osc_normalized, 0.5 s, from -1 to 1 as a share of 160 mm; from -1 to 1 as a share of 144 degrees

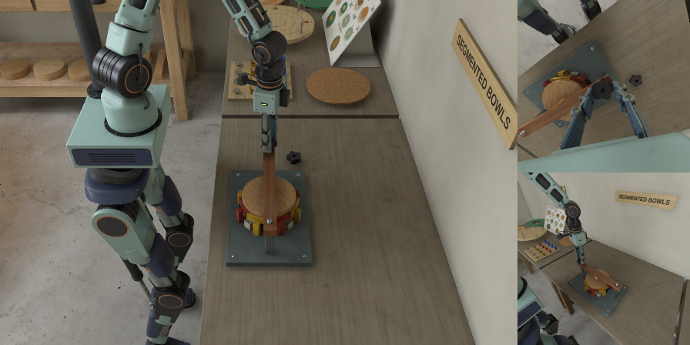R 388 16 167, 1 0 -100, 28 96 0, 42. Base. Camera 367 -1033 1042, -1 72 -69, 100 0 0

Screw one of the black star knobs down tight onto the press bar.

[0.000, 0.000, 0.000, -0.001, 0.000, 0.007, 0.16, 0.000, 0.000, 0.000]
